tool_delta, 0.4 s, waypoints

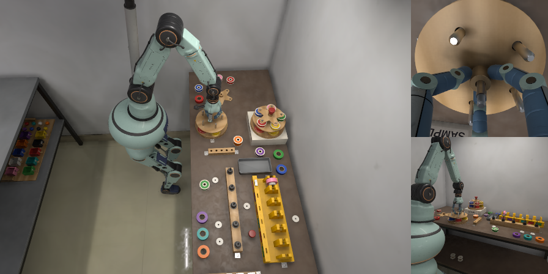R 38 1211 911, -1 100 -1, 25 1 97, 23, tips 0 -19 146, 18 10 147, -16 10 147. Base. Camera 1290, 0 84 54, 100 0 0

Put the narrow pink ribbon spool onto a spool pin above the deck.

R500500498500500500510t500494500i504503500m494503500 B500500500
